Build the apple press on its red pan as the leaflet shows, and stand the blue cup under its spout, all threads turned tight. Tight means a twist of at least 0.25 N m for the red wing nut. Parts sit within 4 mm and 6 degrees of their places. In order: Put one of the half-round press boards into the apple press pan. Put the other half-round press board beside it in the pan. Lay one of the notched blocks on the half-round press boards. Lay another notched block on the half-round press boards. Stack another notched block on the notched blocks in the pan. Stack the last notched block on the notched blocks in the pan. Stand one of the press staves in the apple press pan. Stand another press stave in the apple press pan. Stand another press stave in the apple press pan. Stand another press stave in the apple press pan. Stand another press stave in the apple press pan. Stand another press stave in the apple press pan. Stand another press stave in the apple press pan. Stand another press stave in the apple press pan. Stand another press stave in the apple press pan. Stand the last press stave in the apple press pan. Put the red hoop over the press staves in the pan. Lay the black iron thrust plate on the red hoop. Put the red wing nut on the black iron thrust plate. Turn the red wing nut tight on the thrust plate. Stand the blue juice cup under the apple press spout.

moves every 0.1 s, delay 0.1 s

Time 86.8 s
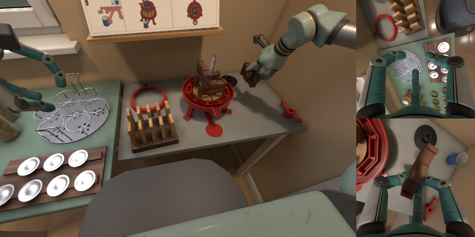C551 R576587383490591540598503518015t500477646i505511642m494511642e622531302 L433549306519595526544515411048t500532646i528484647m472484647e366522259 E489551

R433458473500498501500
R433466474i481481482m520481482
R438481480t500529484
R447494488
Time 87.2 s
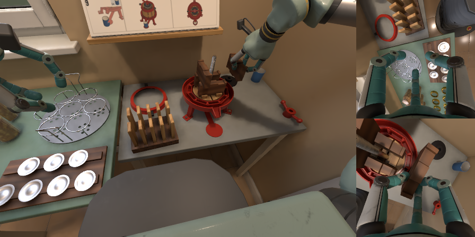C551 R551573374489591540598503519015t500477646i505511642m494511642e614521307 L433549306519595526544515411048t500532646i528484647m472484647e366522259 E489551

R465502495
R483502498m519481482
hold
hold
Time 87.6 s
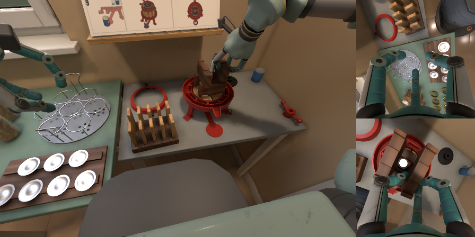C551 R542574372489591540598504520015t500477646i505511642m494511642e609519311 L433549306520595526544515411048t500532646i528484647m472484647e366522258 E489551

hold
hold
hold
hold
R501499499
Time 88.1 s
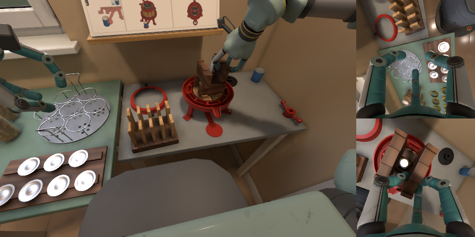C551 R542574372488591540598504520015t500477646i505511642m494511642e609519311 L433549306520595526544515411048t500532646i528484647m472484647e366522259 E489551

hold
R501499499
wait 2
R501504500500499500500
R501508500500498500500
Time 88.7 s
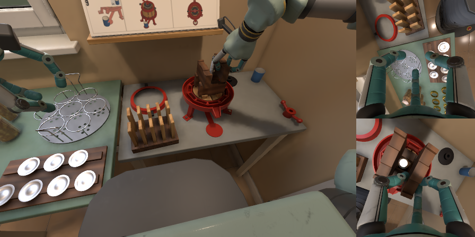C551 R543574373488591540598504520015t500477646i505511642m494511642e609519311 L433549306520595526544515411048t500532646i528484647m472484647e366522259 E489551

R501511500
R500510499
R500509499
R500509499
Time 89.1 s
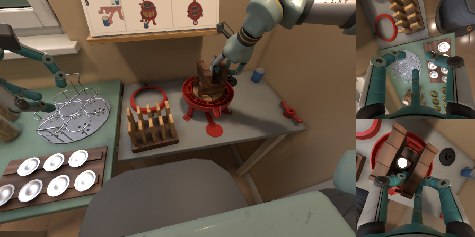C551 R543578373488591539598504521015t500477646i505511642m494511642e609522311 L433549306520595526544515411048t500532646i528484647m472484647e366522259 E489551

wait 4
R500500499t500516493i489490492m511490492
Rt500500501i499500500m501500500
Rt500498500i501501500m499501500
Rt500497500i502501500m498501500
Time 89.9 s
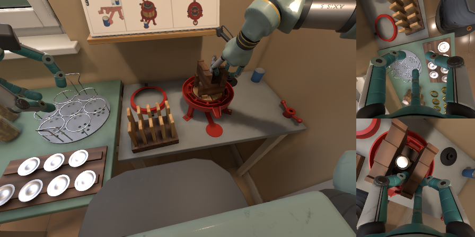C551 R543580373488591539598504521018t500476647i506512642m494512642e609523312 L433549306520595526544515411048t500532646i528484647m472484647e366522259 E489551

Rt500497499i503501500m497501500
Rt500493500i511504502m489504502
Rt500491500i517504503m483504503
Rt500495500i516503503m484503503
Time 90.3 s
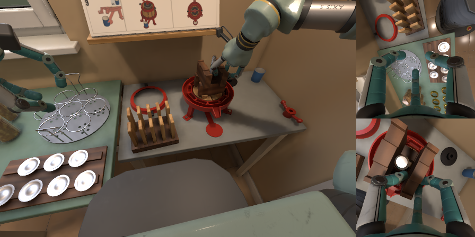C551 R543581373488591539598504521030t500470647i513515643m487515643e609523312 L433549306520595526544515411048t500532646i528484647m472484647e366522259 E489551

Rt500499500i511501502m489501502
Ri506500502
R501494498m497500501
R503488497i502500501m498500501
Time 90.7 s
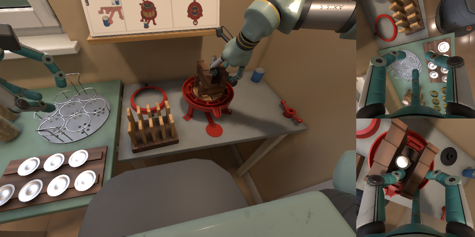C551 R543580373488591539598504521047t500467647i527516646m474516646e609523312 L433549306520595526544515411048t500532646i528484647m472484647e366522259 E489551

R505481495
R506479494
R505482495
R503488496
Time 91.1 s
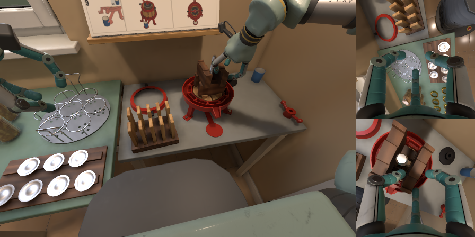C551 R544575372488591540598504521049t500467647i528516647m472516647e611520310 L433549306520595526544515411048t500532646i528484647m472484647e366522259 E489551

hold
hold
hold
hold
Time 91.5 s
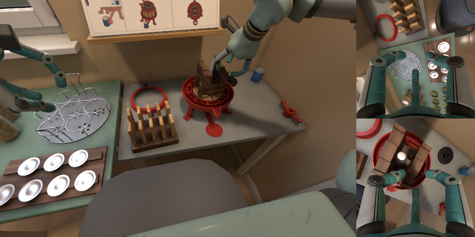C551 R545573371488591539598504521049t500467647i528516647m472516647e611520309 L433549306520595526544515411048t500532646i528484647m472484647e366522259 E489551

R500486490498497500500t500496500i504502500m496502500
R497475481495495500500
R480474469493492501500e491481498
R459485463492491501500
R440500462492492501500
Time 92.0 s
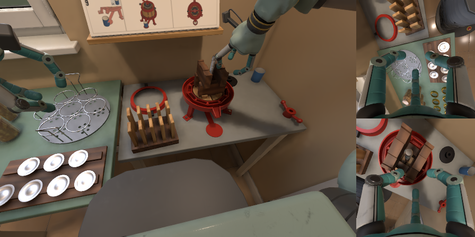C551 R542567365485593534596506527056t500464647i531518647m469518647e609515308 L433549306519595526544515411048t500532646i528484647m472484647e366522259 E489551

R432509466492494502500
R429516471491497503500
R429519474490499504500
R429520477489501505500
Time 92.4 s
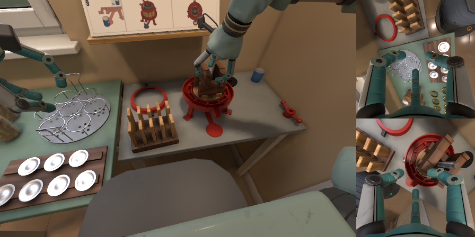C551 R519570354482595524594510532057t500463647i531518647m468518647e595513318 L433549306520595526544515411048t500532646i528484647m472484647e366522259 E489551

R429520479488503506500
R428521481486504507500
R428522482485504507500e443520528
R430525483484501508500e444526525
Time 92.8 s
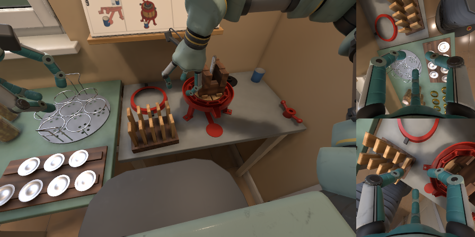C551 R495578347476597510594520527057t500463647i531518647m468518647e576517328 L433549306519595526544515411048t500532646i528484647m472484647e366522259 E489551

R434528485485499508500
R444529489488497507500
R457527494492496505500
R474518497496497503500
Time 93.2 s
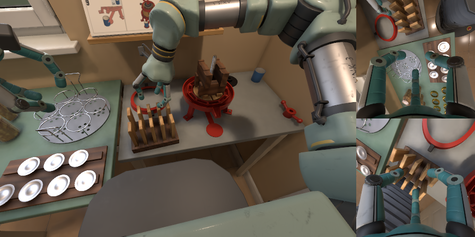C551 R474587341469595494592531523057t500463647i532518647m468518647e560526334 L433549306520595526544515411048t500532646i528484647m472484647e366522258 E489551

hold
hold
hold
R502499499
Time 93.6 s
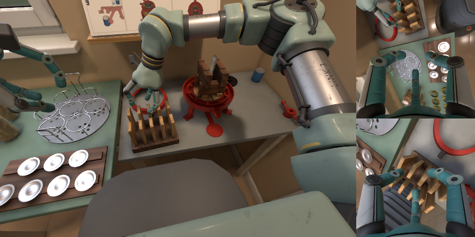C551 R469591341468594491591533524057t500463647i532518647m468518647e557529335 L433549305520595526544515411048t500532646i528484647m472484647e366522259 E489551

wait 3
R502499499
hold
hold
R502505499
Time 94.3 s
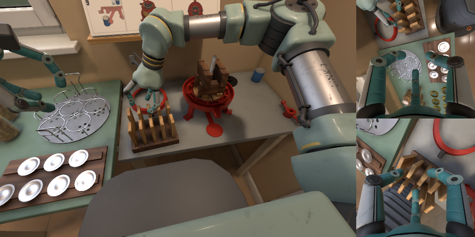C551 R469591341468594491591533524057t500463647i532518647m468518647e557529335 L433549306520595526544515411048t500532646i528484647m472484647e366522259 E489551

R502512499
R502518499500501501500
R502517499
R502511499
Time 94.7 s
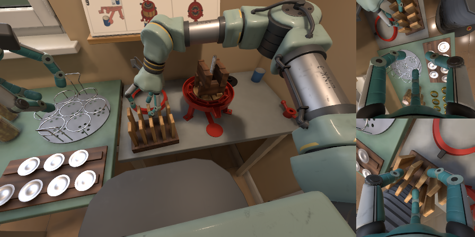C551 R469596341467594491591534524057t500463647i532518647m468518647e558532336 L433549306520595526544515411048t500532646i528484647m472484647e366522258 E489551

R501504499500500500500
hold
hold
R501499499
